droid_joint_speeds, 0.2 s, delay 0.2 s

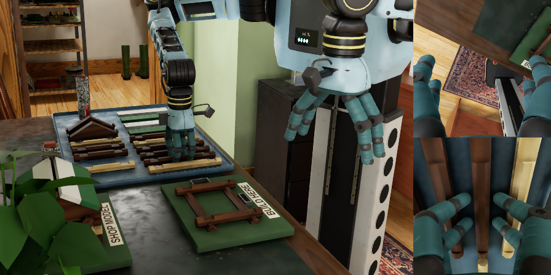R joints 80 72 -112 128 67 -68 -2, 334 -259 23, 0 0 -100, 46 89 0, 27, tips 19 -21 131, 19 22 131, -19 22 131, -19 -21 131. L joints 101 52 -91 92 -83 97 -50, 508 263 255, 0 0 -100, 0 -100 0, 112, tips 19 66 131, 19 -66 131, -19 -66 131, -19 66 131. Torso joints 694. Base. Camera 1165 617 527, -68 -64 -35, -69 72 1

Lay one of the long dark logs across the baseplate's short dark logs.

[0.00, 0.00, 0.00, 0.00, 0.00, 0.00, 0.00, 0.84, 0.000, 0.023, 0.002, 0.000, -0.022, -0.002, 0.000, -0.020, 0.000, 0.000, 0.017, 0.000, 0.00, 0.00, 0.00, 0.00, 0.00, 0.00, 0.00, 0.00, 0.000, 0.000, 0.000, 0.000, 0.000, 0.000, 0.000, 0.000, 0.000, 0.000, 0.000, 0.000, 0.000, 0.000, 0.000, 0.00]
